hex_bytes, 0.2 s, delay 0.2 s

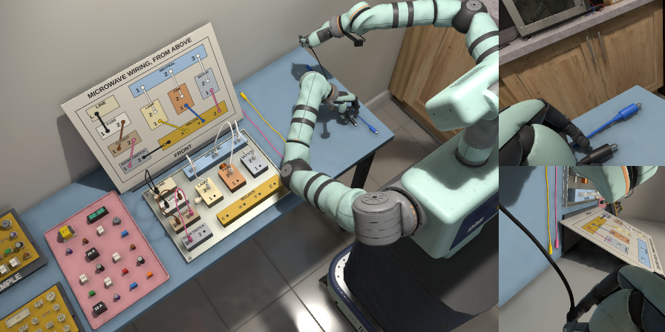R 103 1114 1043, -46 64 62, -80 0 -60, 0, tips 13 31 104, 13 49 105, 6 38 53. L 247 1271 851, 24 91 -35, -82 0 -57, 12, tips 13 -22 104, 13 -56 105, 5 -36 62. Base. Camera 1289, -6 88 47, 100 6 0

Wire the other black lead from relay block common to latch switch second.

7FD8076AC800800800FFF8008008008008008008008008008067FD7FC800800800D9C800800800800800800800800800800800800
